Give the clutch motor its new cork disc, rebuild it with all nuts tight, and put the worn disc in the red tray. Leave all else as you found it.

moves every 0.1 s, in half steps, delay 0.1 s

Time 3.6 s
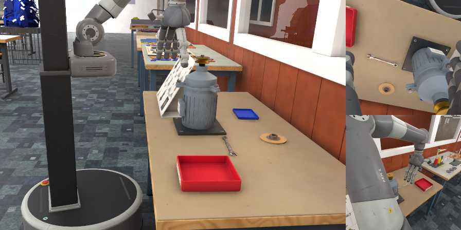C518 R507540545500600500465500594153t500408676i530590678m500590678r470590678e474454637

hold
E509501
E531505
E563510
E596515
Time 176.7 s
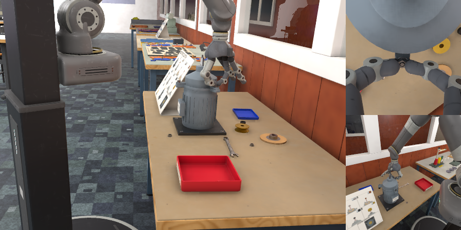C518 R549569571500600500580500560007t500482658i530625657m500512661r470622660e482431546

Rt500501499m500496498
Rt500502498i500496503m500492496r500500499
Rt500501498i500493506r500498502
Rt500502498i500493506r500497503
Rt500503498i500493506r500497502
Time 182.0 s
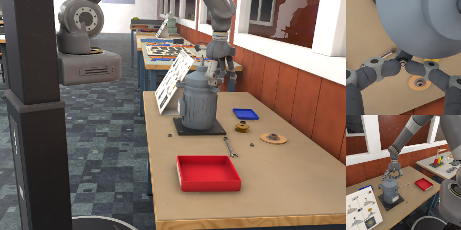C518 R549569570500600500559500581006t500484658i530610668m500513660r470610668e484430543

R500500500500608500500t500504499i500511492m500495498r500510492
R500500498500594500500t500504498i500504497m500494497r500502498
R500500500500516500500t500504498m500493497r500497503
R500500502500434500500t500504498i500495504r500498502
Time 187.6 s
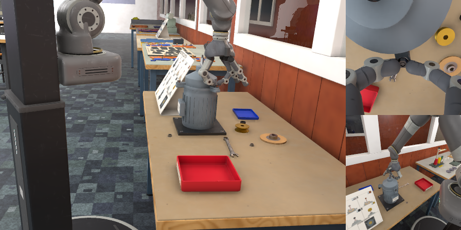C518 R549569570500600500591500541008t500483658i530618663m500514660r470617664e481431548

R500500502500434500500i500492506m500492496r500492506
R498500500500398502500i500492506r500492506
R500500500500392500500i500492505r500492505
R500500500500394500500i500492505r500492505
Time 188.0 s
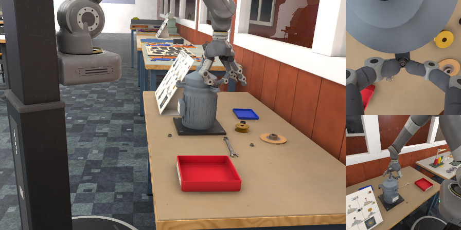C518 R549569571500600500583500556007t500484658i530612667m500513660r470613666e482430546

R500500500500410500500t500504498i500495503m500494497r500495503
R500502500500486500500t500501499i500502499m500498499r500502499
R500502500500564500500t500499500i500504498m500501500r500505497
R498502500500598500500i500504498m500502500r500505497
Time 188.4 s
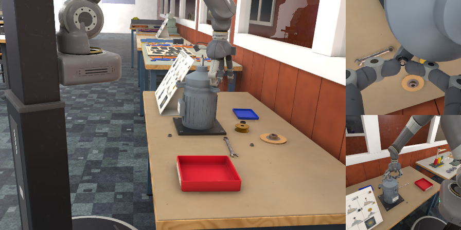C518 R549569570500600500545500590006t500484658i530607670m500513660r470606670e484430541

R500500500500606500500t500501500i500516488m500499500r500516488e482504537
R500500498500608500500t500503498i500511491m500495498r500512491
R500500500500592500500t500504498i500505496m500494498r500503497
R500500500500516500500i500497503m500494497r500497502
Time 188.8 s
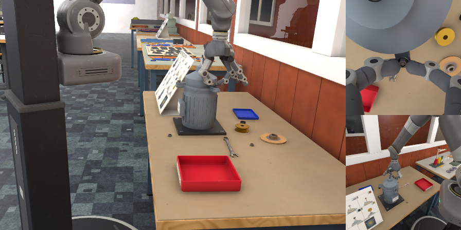C518 R549569570500600500595500531008t500483658i530620661m500514660r470620661e481431549

R500500500500434500500t500504498i500492506m500493497r500492506
R500500500500400500500i500492506r500492506
R500500500500394500500t500505498m500492496r500492505
R500500500500394500500i500499501r500492505
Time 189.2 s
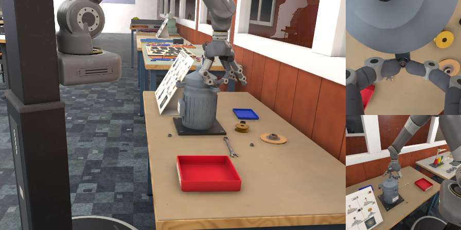C518 R549569571500600500588500547007t500484658i530614666m500513660r470615665e482431546

R500500500500410500500t500504498i500501499m500494497r500495503
R502500500500484500500t500501499m500498499r500502499
R498502500500562502500t500499500m500502501r500505497
R498502502500598500500
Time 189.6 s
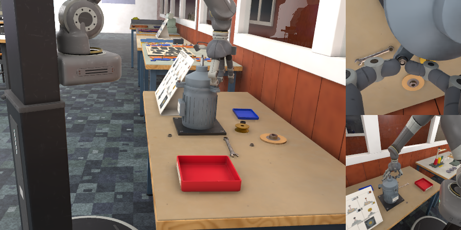C518 R549568570500600500545500589006t500484658i530609670m500512660r470607670e484430541

R500502502500606500500t500501500i500518486m500499500r500515488
R500500500500606500500t500503499m500495498r500511492
R500500498500592500500t500504498i500514490m500494497r500503498
R500500498500518500500i500504497r500493505
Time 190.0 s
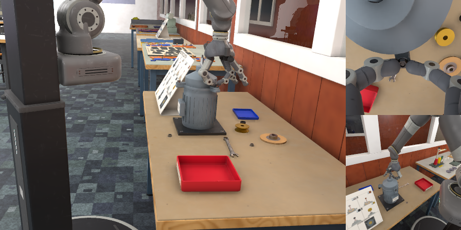C518 R549568571500600500595500532007t500483658i530614666m500514660r470620661e481431548

R500502498500436500500t500504498i500498501m500494497r500492506
R500500498500398500500i500495504m500493497r500492506
R500500500500392500500t500505497i500494504m500493496r500492505
R500500500500392500500i500492506m500492496r500492505
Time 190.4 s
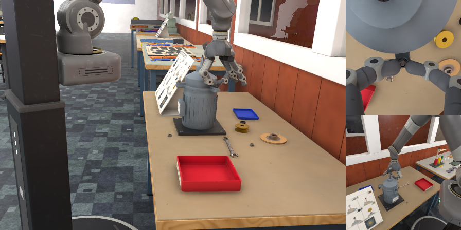C518 R549568571500600500583500555007t500484658i530616664m500513660r470613666e482431546

R500500500500408500500t500504498i500495503m500494497r500495503
R502500498500484500500t500501499i500501499m500498499r500502499
R502500498500564500500t500499500i500504497m500501500r500506497e490500523
R500500500500598500500t500498500i500505497r500505497
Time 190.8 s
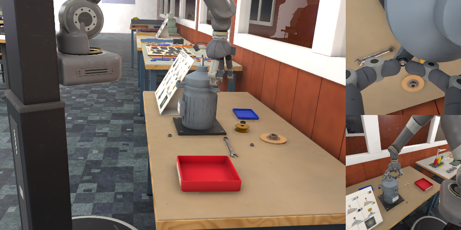C518 R549568571500600500544500590006t500484658i530610668m500513660r470607670e484430541

R500502500500606500500t500501499i500512490m500499499r500515488
R500500498500608500500t500503498i500508494m500495498r500510492
R500500500500592500500t500504498i500502498r500503497
R500500502500516500500t500504498i500494505m500494497r500494505
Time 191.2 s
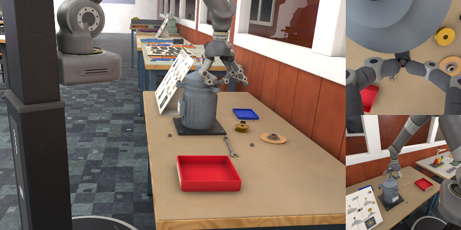C518 R549568570500600500595500531008t500483658i530620661m500514660r470620661e481431548

R498500502500434500500t500505498i500492506m500494497r500492506
R498500502500398500500i500492506m500493497r500492506
R500500502500392500500i500492506m500492496r500492505
R500500502500394500500i500492505r500492505
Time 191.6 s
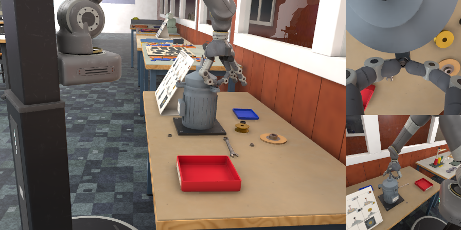C518 R549568571500600500583500556007t500484658i530614666m500513660r470613666e482430546

R500500500500410500500t500504498i500495503m500494497r500495503
R500500500502484500500t500501499i500501499m500498499r500502499
R500500500502564500500t500499500i500505497m500501500r500505497
R498502500500600500500m500502500
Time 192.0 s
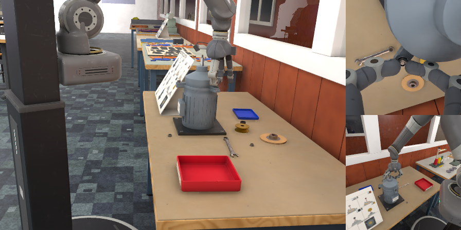C518 R549568571500600500544500590006t500484658i530608669m500513660r470607670e484430541

R500502500498604500500t500501500i500514489m500499500r500515488
R502500498500602500500t500503498i500510492m500495498r500511491
R502500498500590500500t500504498i500503498m500494498r500504497
R500500498500554500500i500495504r500494505
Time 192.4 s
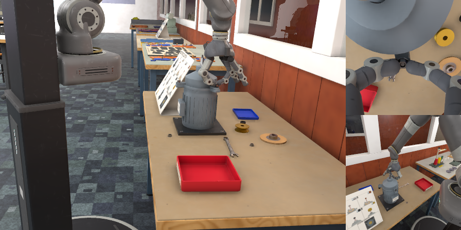C518 R549569571500600500591500542008t500483658i530617663m500514660r470617664e481431548

Rt500505498i500492506m500494497r500493505
Rm500493497r500492506
Ri500493505m500492496r500492505
R500500500500494500500t500505497i500492505r500492505
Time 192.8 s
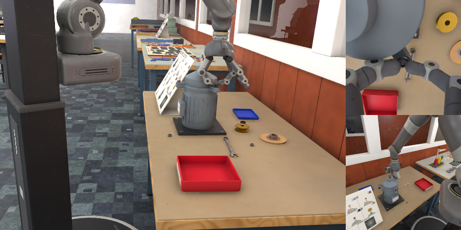C518 R549568570500600500600500509007t500484658i530614665m500513660r470614665e480431550

R500500500500460500500i500492505r500492505
R500500500500424500500i500492505r500492505
R500500500500404500500i500493504r500492505
R500500500500396500500i500494503r500492504
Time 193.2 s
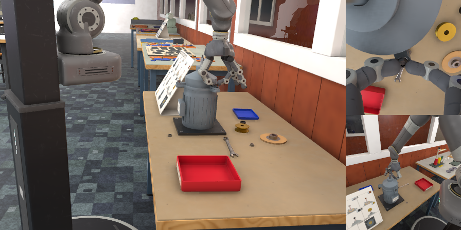C518 R549568570500600500592500539006t500484658i530605671m500513660r470604672e482431547

R500500500500396500500e510498477
R500500500500410500500t500504498m500494497r500498501
R500500500500484500500t500501499i500501499m500498499r500502499
R496502500500562502500t500499500i500499501m500501500r500504498
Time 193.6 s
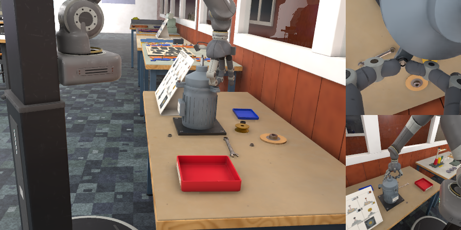C518 R549568571500600500546500589006t500484658i530600674m500513660r470596676e484430541

R496502504500598500500m500502500r500503499
R498500502500606500500t500501499i500523484m500498499r500526482
R500500500500608500500t500504498i500520486m500495498r500522485
R500500500500592500500i500511492r500512492
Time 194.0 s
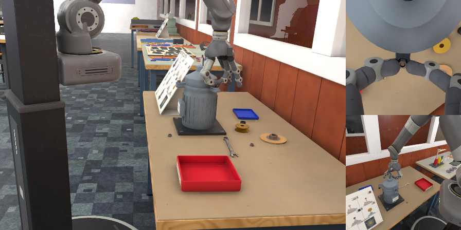C518 R549568571500600500586500551008t500483658i530605671m500514660r470604672e482430547

R500500498500516500500t500504498i500495504m500493497r500495503
R500500498500434500500t500504498i500492506
R500500498500398500500t500505498i500492505m500492496r500492505
R500500498500392500500i500492505r500492505
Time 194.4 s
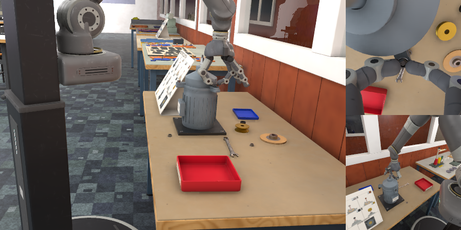C518 R549568571500600500593500537006t500484658i530614666m500513660r470613666e481431548

R500500500500394500500i500492505r500492505
R500500500500410500500t500503498i500495503m500494497r500495503
R502500500500484500500t500501499i500501499m500498499r500502499
R502502500500564500500t500499500i500504498m500501500r500505497
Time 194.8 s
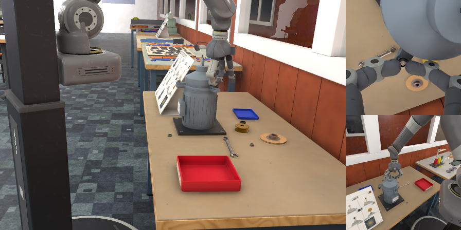C518 R548568571500600500546500589006t500484658i530606671m500513660r470606670e484430541

R500502500500598500500t500499500
R500500500500606500500t500501500i500517488m500499500r500517488
R500500500500608498500t500503498i500512491m500495498r500513491
R500500500500592498500t500504498i500504497m500494497r500504497
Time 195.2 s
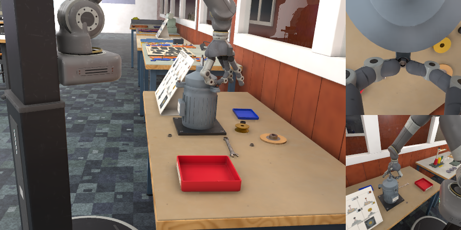C518 R549568570500600500581501559008t500483658i530611668m500514660r470610668e482431546

R500500502500514500500t500505498i500496503m500494497r500495504
R500500500500434500500t500505498i500492506m500493497r500492506
R500500500500398500500i500492506m500492496r500492506
R500500500500392500500t500505497i500492505r500492505
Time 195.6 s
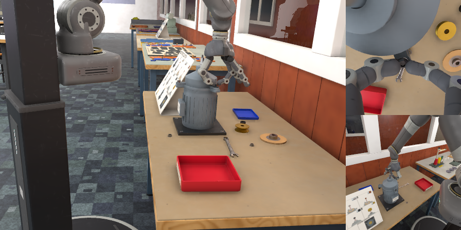C518 R549568571500600500596500528007t500483658i530617663m500513660r470617663e481430547

R500500500500394500500i500492505r500492505
R500500500500412500500t500504498i500495503m500494497r500495503
R502500500500486500500t500501499i500502499m500498499r500502499e502502502
R502500500500564500500t500499500i500505497m500501500r500505497
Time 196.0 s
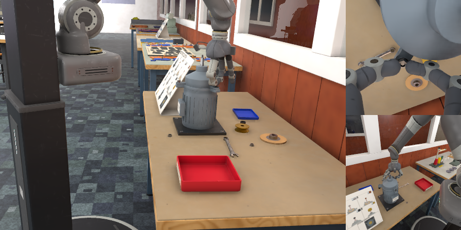C518 R548568571501600500540500592007t500483658i530607670m500513660r470607670e484430541

R500500500500598500500
R500500500502606500500t500501500i500515489m500499500r500515488
R500500498502606500500t500503498i500511492m500496498r500511491
R500500500500592500500t500505498i500501499m500493497r500502499
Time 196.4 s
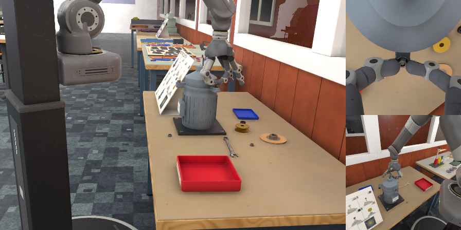C518 R549568570500600500587500550008t500483658i530614666m500514660r470613666e482430546

R500502500500516500500t500506497i500494505m500492496r500492506
R500502500500434500500i500492506r500492506
R500500500500398500500i500492506r500492506
R498500502500392500500i500493505r500492505
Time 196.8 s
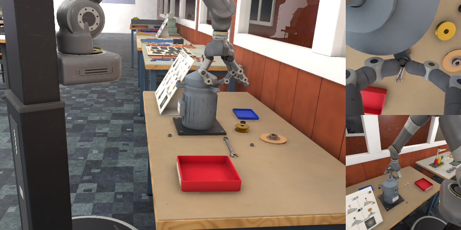C518 R549568571500600500593500537007t500483658i530616665m500513660r470613666e481430547

R500500500500394500500i500492505r500492505
R500500500500410500500t500504498i500496502m500494497r500495503
R500500500500484500500t500501499i500501499m500498499r500503499
R500502500500564500500t500499500i500503498m500501500r500506497
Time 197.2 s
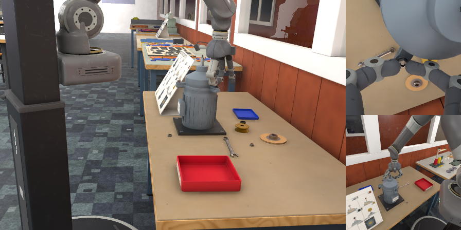C518 R548568571500600500546500589007t500483658i530607670m500513660r470606671e484430541

R500502500500600500500i500504498
R500500500500606500500t500501500i500516488m500499500r500515488
R500500498500606500500t500503498i500511491m500495498r500512490
R500500500500592500500t500504498i500506495r500507494e485506535
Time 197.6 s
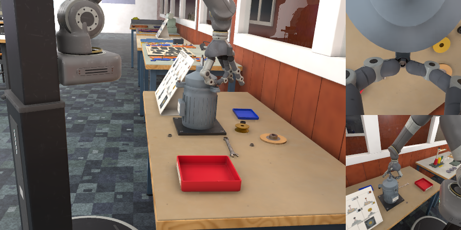C518 R549568571500600500581500559008t500483658i530612668m500514660r470612668e482430546

R500500500500516500500t500504498i500498501m500494497r500498502
R500500500500434500500t500504498i500497503m500493497r500492506
R500500500500398500500t500505498i500496503m500492496
R500500500500392500500i500496503r500492506
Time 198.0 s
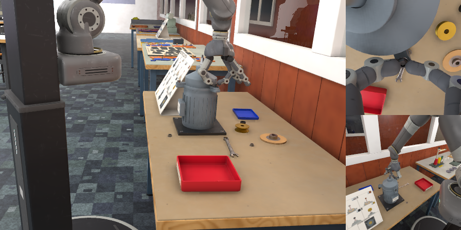C518 R549568571500600500593500537007t500483658i530614666m500513660r470618662e481431548

R500500500500394500500i500496503r500492505
R500500500500412500500t500504498m500494497r500495504
R500500500500484500500t500501499i500500499m500498499r500501499
R502500500500562500500t500499500i500502499m500501500r500505496
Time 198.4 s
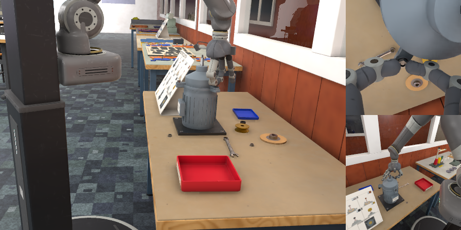C518 R548568571500600500540500592007t500484658i530611668m500513660r470609669e484430541

R500500500500598500500i500503498
R500500500500606500500t500501500i500516487m500499500r500514489
R500500500500608500500t500503498i500513489m500496498r500509493
R500500498500594500500t500505498i500506495m500492497r500500501
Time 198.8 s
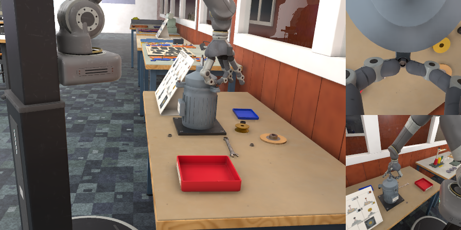C518 R549568571500600500580500559008t500483658i530611668m500514660r470613666e482430546

R500500500500516500500t500506497i500497503m500491496r500492506
R500502500500434500500i500494505m500492496
R500502500500398500500i500494504r500492506
R500502502500392500500i500494504r500497502
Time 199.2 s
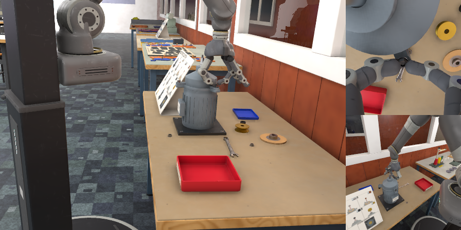C518 R549568571500600500593500537007t500483658i530615665m500513660r470612667e481431547

R500502502500392500500i500495504
R500500500500408500500t500504498i500496502m500494497
R500500500500484500500t500501499i500501500m500498499r500502499
R500502500500562500500t500499500i500503498m500501500
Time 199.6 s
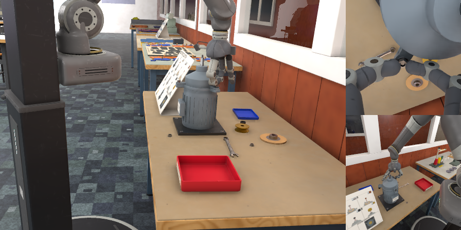C518 R548568571500600500540500592007t500483658i530609670m500513660r470606672e484430541

R500500500500598500500
R500500500500604500500t500501500i500514488m500499500r500517487
R500500498500600500500t500503499i500511491m500496498e485504535
R500500498500590500500t500504498i500503498m500493497r500509493
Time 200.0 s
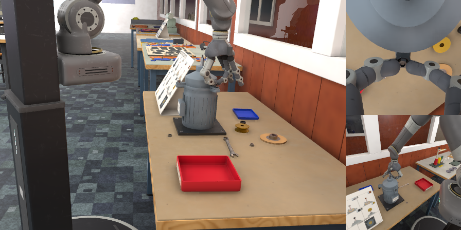C518 R549568571500600500586500551008t500483658i530613667m500514660r470610669e482430546

R500500500500554500500t500505498i500492506r500498502
Ri500492506m500492496r500492506
R500500500500502500500t500505497i500492506m500492496r500492506
Ri500492505r500493505
